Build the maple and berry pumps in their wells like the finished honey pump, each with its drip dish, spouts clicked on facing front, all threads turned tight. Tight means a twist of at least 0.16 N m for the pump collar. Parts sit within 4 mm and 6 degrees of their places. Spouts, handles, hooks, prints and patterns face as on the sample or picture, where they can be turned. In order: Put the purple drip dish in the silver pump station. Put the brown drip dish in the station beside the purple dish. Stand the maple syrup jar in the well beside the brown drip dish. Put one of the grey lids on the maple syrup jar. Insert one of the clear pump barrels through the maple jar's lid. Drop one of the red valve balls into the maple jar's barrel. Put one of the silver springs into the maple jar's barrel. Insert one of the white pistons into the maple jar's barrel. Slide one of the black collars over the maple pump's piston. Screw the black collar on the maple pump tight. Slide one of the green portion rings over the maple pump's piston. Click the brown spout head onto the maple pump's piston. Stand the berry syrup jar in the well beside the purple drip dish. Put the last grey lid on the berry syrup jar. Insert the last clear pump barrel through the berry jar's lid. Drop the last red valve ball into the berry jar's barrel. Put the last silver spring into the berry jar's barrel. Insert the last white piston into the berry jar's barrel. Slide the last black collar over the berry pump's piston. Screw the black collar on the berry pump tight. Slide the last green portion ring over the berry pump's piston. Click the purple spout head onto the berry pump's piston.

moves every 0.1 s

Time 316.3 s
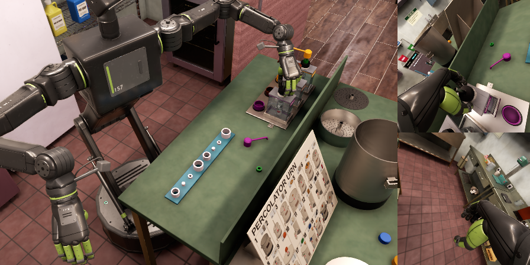C547 R429703346500600500530500405050t515514624i521579625m504580625r488580622l473582609e352665400 L585727524501600500463500593045t515483625i524423625m507424625r490459563l478460558e524674599

L499498500499461499500r500500502
L499499500500462500500r500500502l500501501
L499499500500461500500
L500499500500460500500
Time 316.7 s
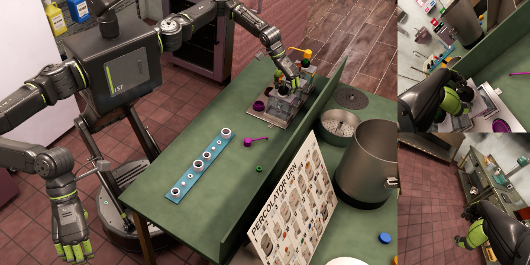C547 R429702346500600500530500405050t515514624i521579625m504580625r488580622l473582609e352665400 L585727524501600500418501557045t515483625i524423625m507424625r490460566l478461560e522673601

L500499500500457500500
L500499500500453500500
L500499500500455499500
L500499501501463499500t500499500i500501500m500501500
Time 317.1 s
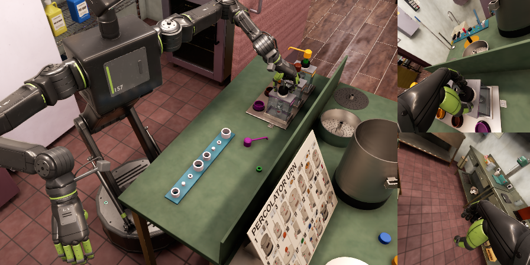C547 R429702346500600500530500405050t515514624i521579625m504580625r488580622l473582609e352665400 L585727524501600500400501495045t515483625i524423625m507424625r490460566l478461560e529674594

L499499501501475500500t500495500i500505500m500505500
L499499501500488500500
L499499501500496500500t500495500i500505500m500505500
Lt500501500i500505500m500505500
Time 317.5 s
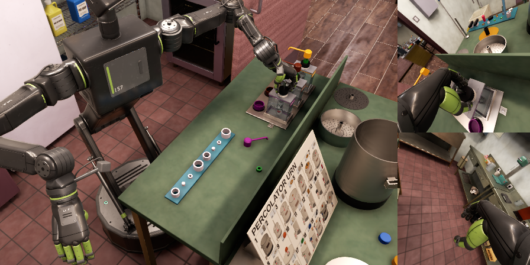C547 R429702346500600500530500405050t515514624i521579625m504580625r488580622l473582609e352665400 L585727524501600500404502472038t515480625i524428625m507428625r490460566l478461560e533674589

Lt500498500i500501500m500501500
Lt501487497i499505499m500505498r500500498l501499498
Lt502475494i499509498m499508497r500500497
L499500500500507500500t502471492i499512497m499512496l501499497
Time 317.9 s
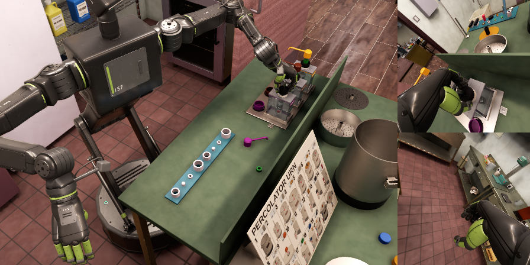C547 R429702346500600500530500405050t515514624i521579625m504580625r488580622l473582609e352665400 L585727524501600501404501471034t515478624i524429626m506429625r490460564l479461558e533674589

L499500500500518500500t502473492i499513496r500500497
L499500501500531501500t502473492i498515496m500514495r500500497l501500498
L499501501499543501500l500500498
L499501501499546500500r500500497l500500498
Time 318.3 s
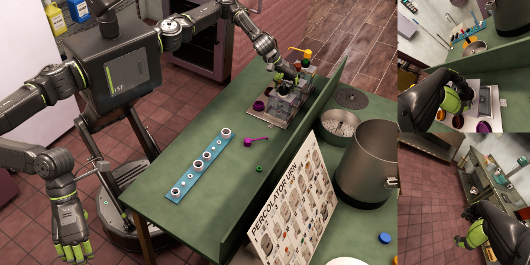C547 R429702346500600500530500405050t515514624i521579625m504580625r488580622l473582609e352665400 L585727524501600501401500515033t516478624i524430625m506430625r490460561l479460556e527672597

L499500501499542500500
L499500500500539501500t501473492m500513496r500499497l500499498
L500500500500538500500
L500500500499537500500
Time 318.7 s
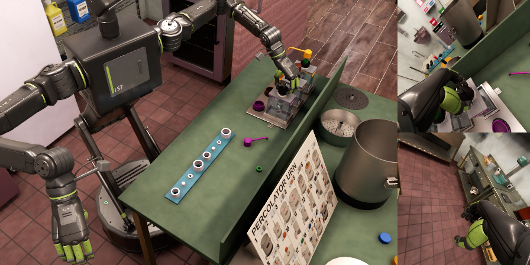C547 R429702346500600500530500405050t515514624i521579625m504580625r488580622l473582609e352665400 L585727524500600500427500569033t516478624i524430625m506430625r490459558l478459553e522671601

L500500500499537500500r500499498l500499498
L499500500500538500500
L499500499500540500500
L499500499500543500500t500472492r499499499
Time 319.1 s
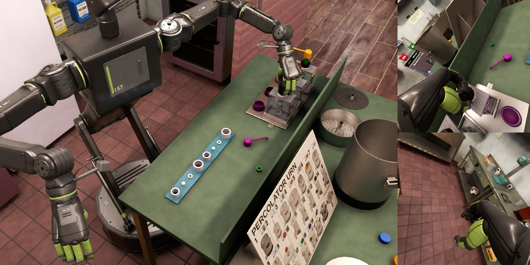C547 R429702346500600500530500405050t515514624i521579625m504580625r488580622l473582609e352665400 L585727524500600499476501597033t516478624i524430625m506430625r490458557l478458552e526672597

L499500499500548500500
L499501500500551500500
L499500500499552500500
L499500499500548500500
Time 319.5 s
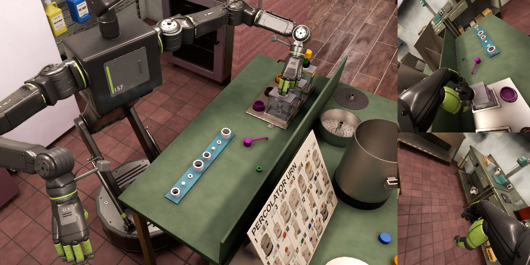C547 R429702346500600500530500405050t515514624i521579625m504580625r488580622l473582609e352665400 L585727524500600498548502588033t516478624i524430625m506430625r490457556l478458551e538676583

L499500499500540500500
L498500500500528500500t500486497i499507499m500506498
L498499501501515500500t501500500i500500501m500501500
Lt500502500i500498500m500498500
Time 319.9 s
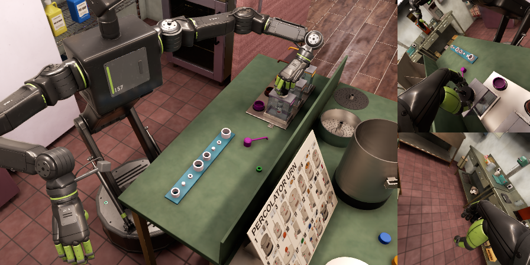C547 R429702346500600500530500405050t515514624i521579625m504580625r488580622l473582609e352665400 L585727523499600498580502560035t516479625i524429626m506430625r490457556l478458551e543677572

L499499500501499500500t500504500i500496500m500496500
L499499500500491500500t499505500i500494499m500494500r500501502l500501501
L499499501500481499500r501503503l500500503
L499499502501470499500t499501500i500498500r500502506l500501504
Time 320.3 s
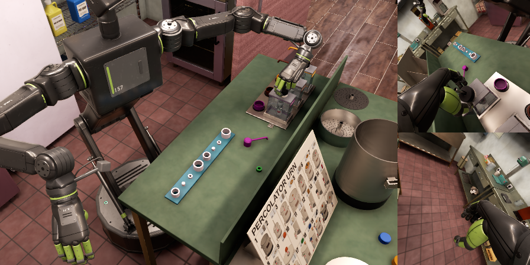C547 R429702346500600500530500405050t515514624i521579625m504580625r488580622l473582609e352665400 L585727523499600498574502567044t516483625i524424625m506425625r490458557l478459552e542677575

L499499501500459500500r500501504
L499498501500451500500r500500503l501503504
L499498501500448500500r500500502l501502503e472491540
L499498500499451499500r500500502l501501503
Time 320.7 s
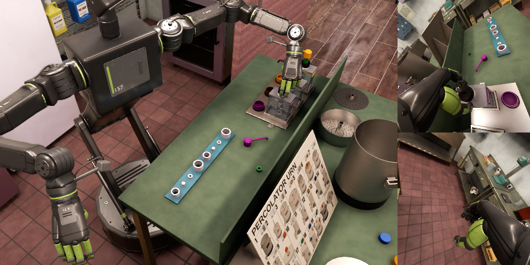C547 R429702346500600500530500405050t515514624i521579625m504580625r488580622l473582609e352665400 L585727524500600500520500598046t515484625i524423625m506423625r490460562l478461557e531674591

L499498500499455499500r500500502e477494526
L499498500500458499500r500500502
L499498500500462500500r500500502l500500501
L499499500500464500500
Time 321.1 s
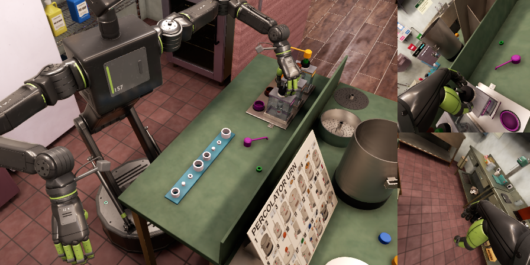C547 R429702346500600500530500405050t515514624i521579625m504580625r488580622l473582609e352665400 L585727524501600500455500589046t515484625i524424626m506423625r490460565l479461559e523671600

L499499500500464500500e495498505
L499499501500463500500
L500499501500462500500
L500500500500459499500
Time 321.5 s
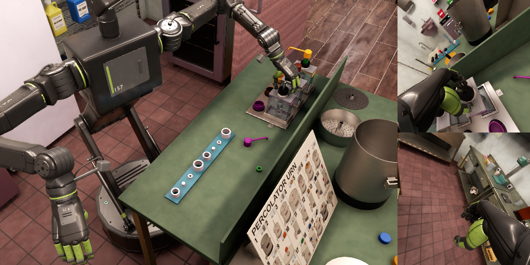C547 R429702346500600500530500405050t515514624i521579625m504580625r488580622l473582609e352664400 L585727524500600500411500546046t515484625i524424626m506423625r490460566l478461560e523670600

L500499500500454499500
L500499500500454500500
L500498500500461500500
L499499501501473500500t500494500i500505500m500505500
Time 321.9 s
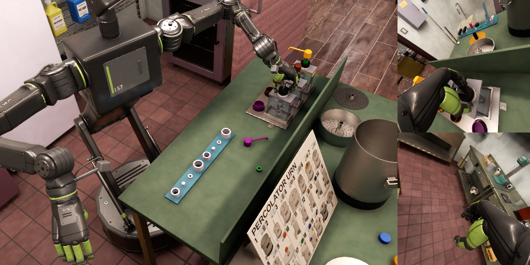C547 R429702346500600500530500405050t515514624i521579625m504580625r488580622l473582609e352664400 L585727524501600500401501484045t515484625i524424626m506423625r490460566l478461560e531673592

L499499501501486500500
L499499501500495500500t500494500i500505500m500505500
Lt500500499i500506500m500505500
Li500501500m500505500
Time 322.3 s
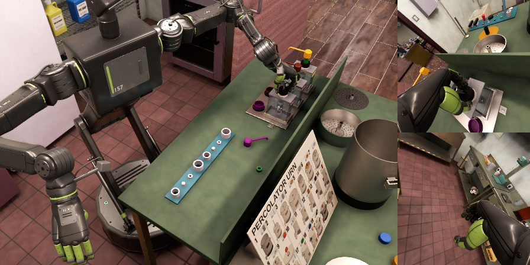C547 R429702346500600500530500405050t515514624i521579625m504580625r488580622l473582609e352664400 L585727524501600500404501471037t515480625i524428626m506429626r490460566l478461560e533674589

Lt500493499i499503499m500502499
Lt501481496i499506498m500504498r500499498l501499498
L499499500500505500500t502471493i498511497m500509496r500500497
L499500500500515500500t503471492i498513497m500512496l501500497
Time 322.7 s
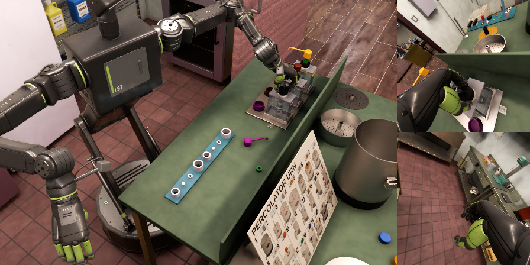C547 R429702346500600500530500405050t515514624i521579625m504580625r488580622l473582609e352664400 L585727524501600500403501474034t515477624i524429625m506429625r490460564l479460558e533674590

L499500501500527500500i498514496r500500497l501500497
L499500501500540500500m500513496r500500497
L499500501500546500500t502474492r500500497l500500498e478493522
L499500500500543500500t501474492i499515497r500500497l500500498e483490515
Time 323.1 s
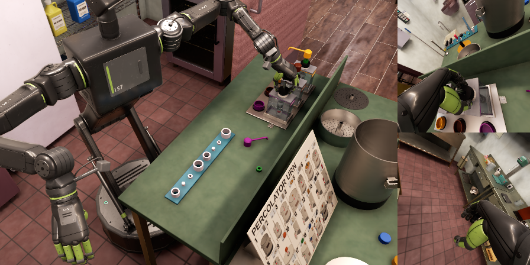C547 R429702346500600500530500405050t515514624i521579625m504580625r488580622l473582609e352664400 L585728524501600501404501527033t516477624i524429625m506430625r490460561l479460555e525670598

L499500500499539501500
L499500500499536501500r500499497l500499498
L500500500499535500500
L500500500500534500500
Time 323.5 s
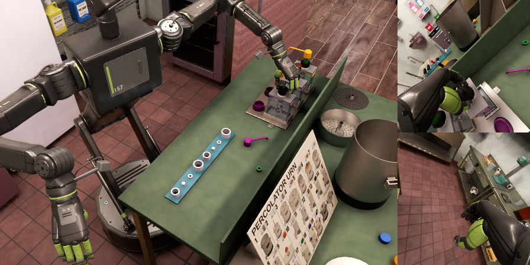C547 R429702346500600500530500405050t515514624i521579625m504580625r488580622l473582609e352665400 L585728524500600500428500570033t516477624i525429625m506430625r490460558l479460553e522668600

L500500500500535500500r500499499l500499499
L499500499500538500500
L499500499500541500500
L499500499500545500500r499499499l500499499
